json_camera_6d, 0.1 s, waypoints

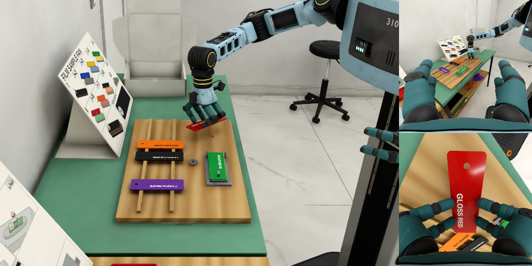R 14 -24 1413, 3 91 42, 68 29 -67, 32, tips 19 -24 109, 19 25 110, -19 24 110, -19 -25 110. L 366 1 859, -63 -33 70, 77 -22 60, 112, tips 19 66 131, 19 -66 131, -19 -66 131, -19 66 131. Base. Camera 719, 3 -87 -48
{"right": {"position": [0.014, -0.024, 1.413], "rotation": [0.730, -0.304, 0.612, 0.683, 0.287, -0.671], "gripper": 0.032, "thumb": [0.019, -0.024, 0.109], "index": [0.019, 0.025, 0.110], "middle": [-0.019, 0.024, 0.110], "ring": [-0.019, -0.025, 0.110]}, "left": {"position": [0.366, 0.001, 0.859], "rotation": [0.045, -0.918, -0.393, 0.773, -0.217, 0.596], "gripper": 0.112, "thumb": [0.019, 0.066, 0.131], "index": [0.019, -0.066, 0.131], "middle": [-0.019, -0.066, 0.131], "ring": [-0.019, 0.066, 0.131]}, "base": [0.000, 0.000, 0.000]}

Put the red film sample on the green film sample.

{"right": {"position": [0.011, -0.027, 1.418], "rotation": [0.993, -0.025, 0.117, 0.117, 0.420, -0.900], "gripper": 0.018, "thumb": [0.019, -0.009, 0.101], "index": [0.019, 0.005, 0.097], "middle": [-0.019, 0.004, 0.096], "ring": [-0.019, -0.005, 0.097]}, "left": {"position": [0.366, 0.001, 0.859], "rotation": [0.046, -0.919, -0.393, 0.773, -0.216, 0.597], "gripper": 0.112, "thumb": [0.019, 0.066, 0.131], "index": [0.019, -0.066, 0.131], "middle": [-0.019, -0.066, 0.131], "ring": [-0.019, 0.066, 0.131]}, "base": [-0.001, 0.000, 0.000]}
